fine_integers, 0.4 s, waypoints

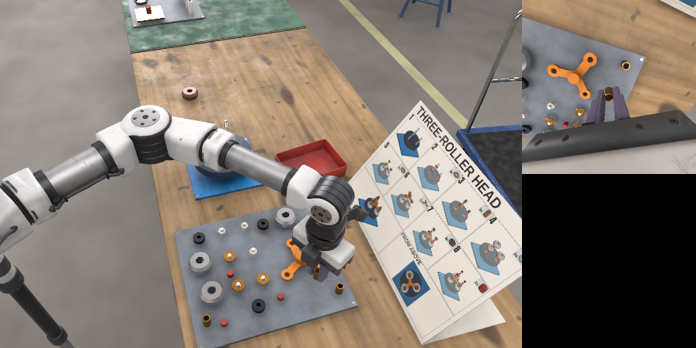R 834 77 70, 1 0 -100, 71 -70 1, 15. Base. Camera 706 -386 842, 2 69 -72, 100 -2 1
83368,7742,6971,28930,12095,110,1487,0,0,0

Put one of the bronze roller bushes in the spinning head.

77190,20613,12281,28909,12188,44,841,-3,-10,1
